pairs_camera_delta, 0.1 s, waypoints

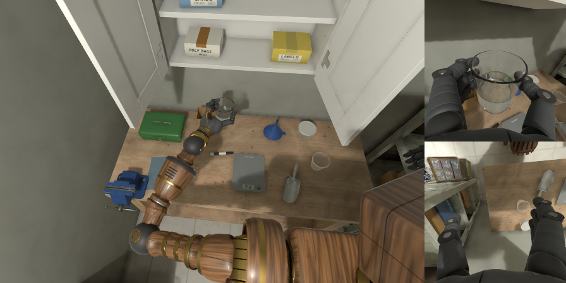R 742 70 751, 2 52 85, -99 -9 8, 126, tips 0 -75 145, 23 74 147, 0 74 147, -23 74 147. L 51 -138 947, 51 -66 55, 86 43 -28, 65, tips 0 46 145, 23 -37 147, 0 -37 147, -23 -37 147. Camera 1145, -2 -52 -85

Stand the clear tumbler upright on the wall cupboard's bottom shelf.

R: position x=+0 y=+0 z=+0 | L: position x=+21 y=-44 z=-59 rotation rx=+0.1 ry=+0.1 rz=-0.2 grip=-14 thumb thumb_x=+0 thumb_y=-30 thumb_z=-6 index index_x=+0 index_y=+19 index_z=-3 middle middle_x=+0 middle_y=+19 middle_z=-3 ring ring_x=+0 ring_y=+19 ring_z=-3
